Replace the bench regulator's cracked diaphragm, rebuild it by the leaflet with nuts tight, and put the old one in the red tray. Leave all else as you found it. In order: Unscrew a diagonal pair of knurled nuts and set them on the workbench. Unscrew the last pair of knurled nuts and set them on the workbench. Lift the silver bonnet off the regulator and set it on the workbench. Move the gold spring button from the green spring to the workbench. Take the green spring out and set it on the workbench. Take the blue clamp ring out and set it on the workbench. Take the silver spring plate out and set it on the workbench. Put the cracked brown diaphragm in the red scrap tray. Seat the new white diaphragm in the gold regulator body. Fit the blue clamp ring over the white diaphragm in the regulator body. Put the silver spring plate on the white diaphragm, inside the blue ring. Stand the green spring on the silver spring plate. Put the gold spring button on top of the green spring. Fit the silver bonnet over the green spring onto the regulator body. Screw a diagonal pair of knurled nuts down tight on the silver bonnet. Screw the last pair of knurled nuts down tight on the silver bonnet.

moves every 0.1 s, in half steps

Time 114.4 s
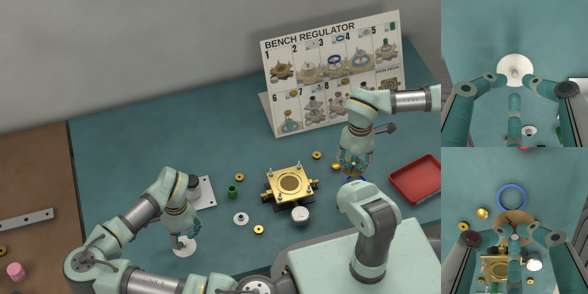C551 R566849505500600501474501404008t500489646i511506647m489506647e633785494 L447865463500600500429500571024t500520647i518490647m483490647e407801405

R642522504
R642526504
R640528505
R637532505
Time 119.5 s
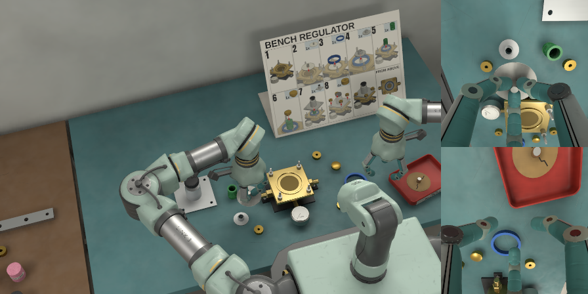C551 R583860508501600500474500404051t500466647i529517647m471517647e649792487 L494852489499600500430500571008t500512646i511494646m490494646e435795452

R426504498i503502500 L626472563
R433508498501498502500t500494500i505503500m495503500 L616478558
R443510498t500496500i503502500m497502500 L603486550
R454512497t500495500i505503500m495503500 L577496537
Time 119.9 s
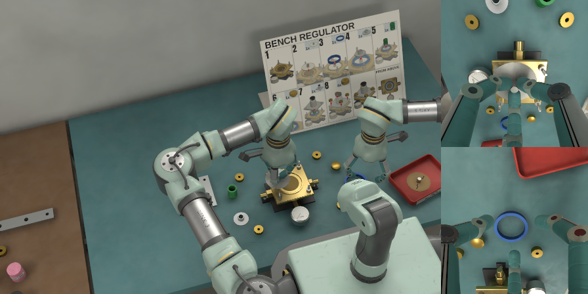C551 R572862508500600500474500403063t500460647i534520647m466520647e640793492 L514848499499600499430500571008t500512646i511494646m490494646e453792464

R466514497m497502500 L550506524
R476514497t500493500i507504500m493504500 L525506512
R486510497
R493506497m496502500 L502500499502500499500
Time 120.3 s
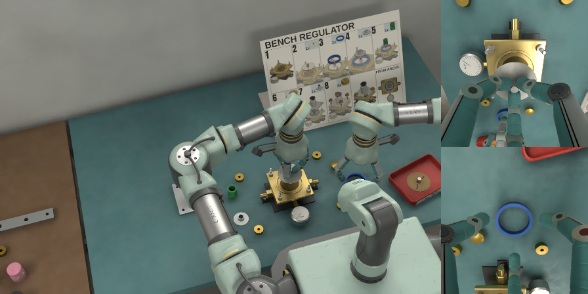C551 R567864508500600500474500403076t500454647i540523647m460523647e635795494 L520849502500600500430500571008t500512646i511494646m490494646e460793467

Li494504497m506505497
hold
hold
hold
hold
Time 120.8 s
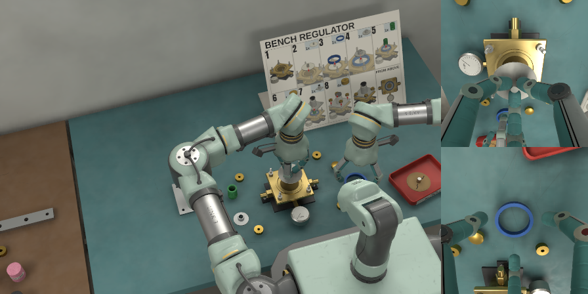C551 R567865508500600500474500403079t500452647i541524647m459524647e635795494 L520850502500600500430500571008t500512646i511494646m490494647e460793467

hold
L496496498
hold
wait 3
R499508498 L501508497
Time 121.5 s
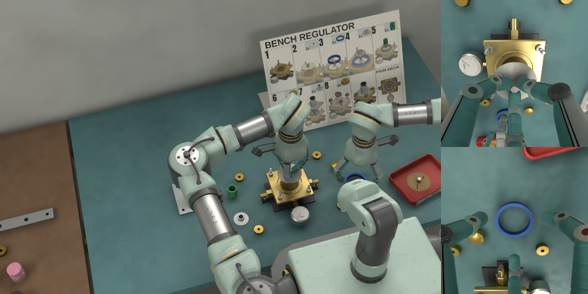C551 R567865508500600500474500403079t500452647i541524647m459524647e635795494 L520849503500600500430500571008t500512646i511494646m490494647e459793467

R499520498 L501520497
R499536498e492520506 L501538497
R499546498t500504500i496498500m504498500e492522503 L499550498
R499542498t500512500i490494500m510494500 L499552498
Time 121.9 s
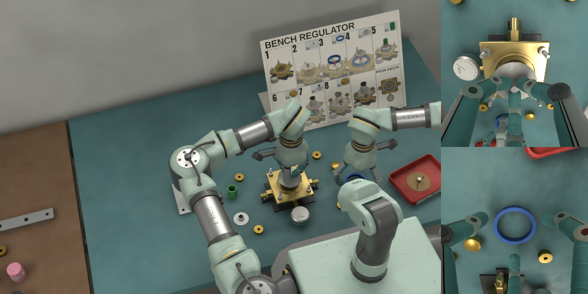C551 R567871508500600500474500403075t500455647i540523647m460523647e635798495 L520856503500600500430500571008t500512646i511494646m490494647e459796467

R499534498t500505500i496498500m503498500 L498544497
Rt500504499i494496499m506497499 L499532496
Rt500504500i497498500m503498500 L498520497
Rt500503500i497498500m503498500
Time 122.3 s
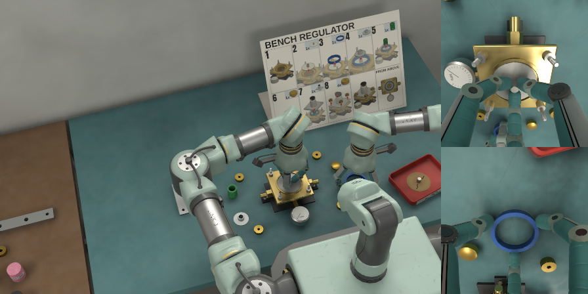C551 R567874508500600500474500403062t500461647i534520647m466520647e635800495 L520861503500600500430500571008t500512646i511494646m490495647e459801467

Rt500506499i493496499m507496499
Ri493496498m507496498 L499500498
Rt500507499i492496498m508496498
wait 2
R499496498 Lt500497499i497501499m503502498
R499494498 L499496498t500499500i499500500m500500501
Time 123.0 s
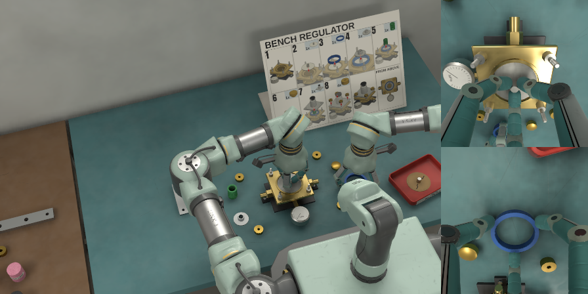C551 R567874508500600500474500403060t500462647i533519646m467520646e635800495 L520861503500600500430500571008t500512647i511494647m490494647e459801467

R499492498 Lt500502500i501499500m499499500
R499490498 Lt500503500i503499500m497499500
R501488497 Lt500504499i503498499m496498499
R499488496 Lt500503500i503498500
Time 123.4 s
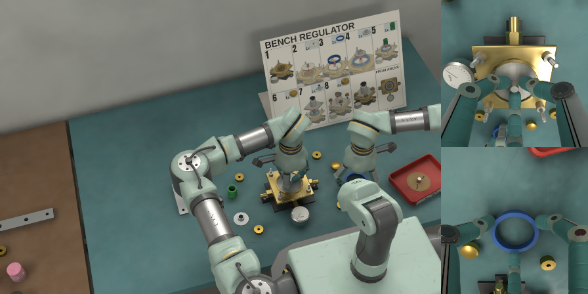C551 R567873508500600500474500403060t500462647i533519646m467520646e635799495 L520861503500600500430500571015t500516646i514493646m487493646e459801467

R499488496 L499492496m497498500
R496486498 L499484496
R485472496 L499472496t500501500
R469456494 L498460497t500504500i503498500m497498500
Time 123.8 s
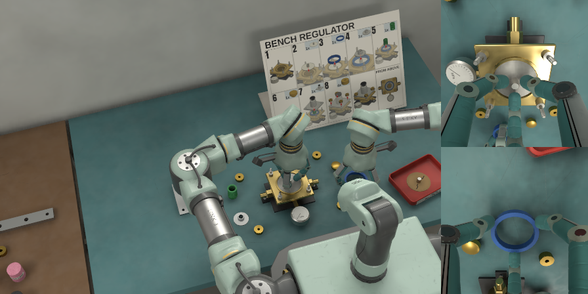C551 R566870508500600500474500403060t500462647i533519646m467520646e634798495 L520859503500600500430500571019t500518646i515492647m485491646e459800467

R443438491 L487450492
R419428488 L471446483
R400424486499502498500 L444458465
R389424484 L418476452
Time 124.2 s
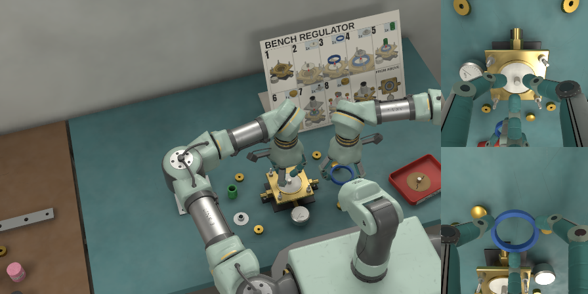C551 R554860507500600500474500403060t500462647i533519646m467520646e625793498 L515852500500600500430500572025t500521647i518490647m482490646e456795465

R384430483 L397498440
R381436483500500500500 L390516435
R379444484 L390532433
R381454483 L395542436
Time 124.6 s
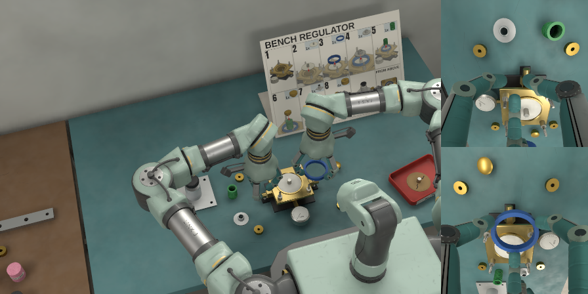C551 R535850505501600500474500403060t500462647i533519646m467520646e607787501 L498855490500600500430500571025t500521647i518490647m482490646e439796455

R392470485 L408548444
R409490488 L427548454
R438506492 L451542468498498501500
R465516495 L472532481
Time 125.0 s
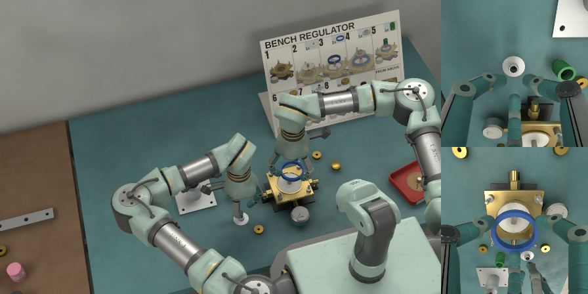C551 R521849503501600500474500403060t500462647i533519646m467520646e591785500 L486862483500600500430500571025t500521647i518490647m482490646e428800445

R488514496 L489520491
L499508496500500500500
hold
hold
hold
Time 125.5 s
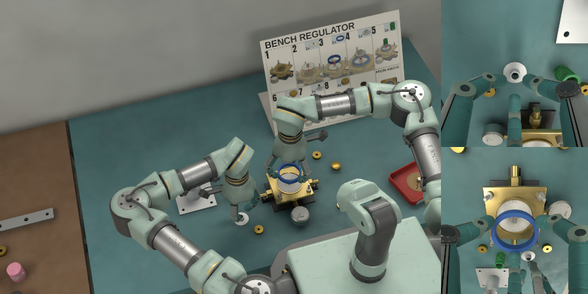C551 R520850503500600500474500403060t500462647i533519646m467520646e590786500 L485864483500600500430500571025t500521647i518490647m482490646e427802443

hold
L502498499
hold
R504498499 L504498499
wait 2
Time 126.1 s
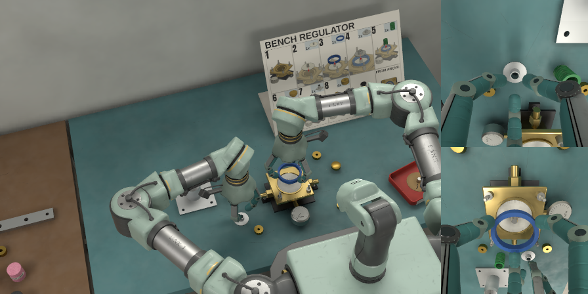C551 R520850503500600500474500403060t500462647i533519646m467520646e590786500 L485865483500600500430500571025t500521647i518490647m482490646e427802443

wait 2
R503506498 L502508499
R503518498i493497499m507497499 L503520501
R503534498i494497499 L503536501
R502544499t500505499 L502546499t500496500i496502500m503502500
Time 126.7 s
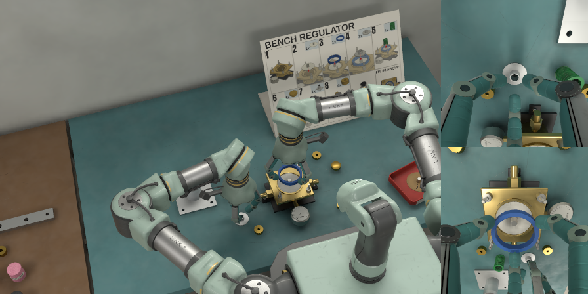C551 R520853503500600500474500403061t500463647i533520647m467520647e590788500 L485867483500600500430500571025t500521647i518490647m482490646e427804444

R502546499 L502542499t500495500m504502500
R502540499m506496499 L502534496t500495500i496502500m504502500
R502530499 Lt500499500i499501500m501500500
R502518499 Lt500496499i495503498m505503498
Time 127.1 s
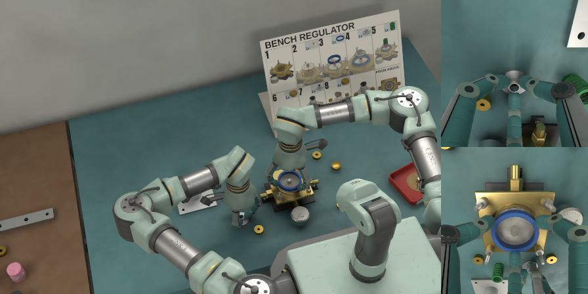C551 R520860503500600500474500403061t500463647i533520647m466520647e590793501 L485874483500600500430500571017t500516647i514492647m485492647e428808443

L502500499t500496498i494504497m506503497
hold
Li495503498
R503500498
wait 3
Rt500502499i497498499m503499499 L502496499
R502498499t500501500i500500501m501500500 L502494499
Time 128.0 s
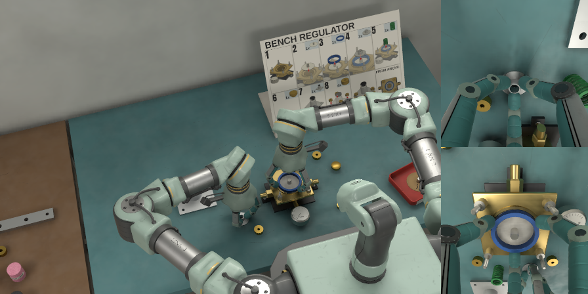C551 R520861503500600500474500403061t500463647i533520647m466520647e590794501 L485874483500600500430500571014t500515646i513493646m487492646e428808443

Rt500499500i501501500m499501500 L502492499
Rt500497500i502501500m497501500 L502490499
Rt500496500i503502500m496502500 L502490499
R503496498t500492500i506503500m493503500 L502490499
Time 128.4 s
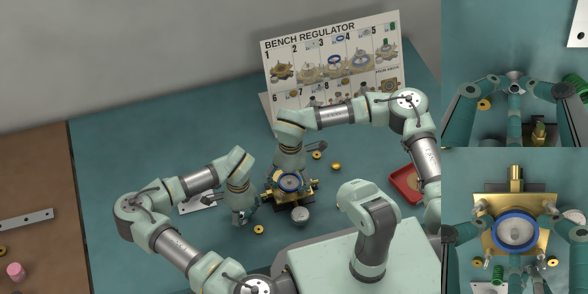C551 R520861503500600500474500403067t500460647i536521647m464521647e590794501 L485873483500600500430500571014t500515646i513493646m487492646e428808443

R503490498i505502500m496502500 L502490499
R503480498 L504486499m504503499
R502462499 L515468504
R504446499t500503500i498499500m502499500 L528448512
